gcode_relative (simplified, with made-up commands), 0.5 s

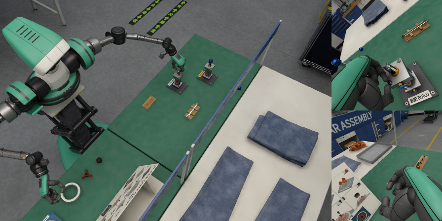R 533 -442 272, 69 27 -67, 35 -94 -1, 6, tips 17 32 106, 18 62 108, 7 43 74, -9 40 66, -22 39 59. L 480 640 132, -1 0 -100, -100 -7 1, 2, tips 17 -34 106, 18 -56 109, 6 -45 63, -10 -43 56, -22 -42 52. Base. Camera 1123 -468 1574, -30 45 -84, 82 57 2

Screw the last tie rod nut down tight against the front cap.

T2 G91 G1 X-2.7 Y-1.8 Z-2.8 A0.3 B0.2 C43.6 S8.1
T2 M100 (thumb) 0.0 1.6 -0.2
T2 M100 (index) -1.3 -6.0 -0.2
T2 M100 (middle) 0.0 0.4 7.5
T2 M100 (ring) 0.2 1.6 4.2
T2 M100 (little) -0.4 1.2 3.2
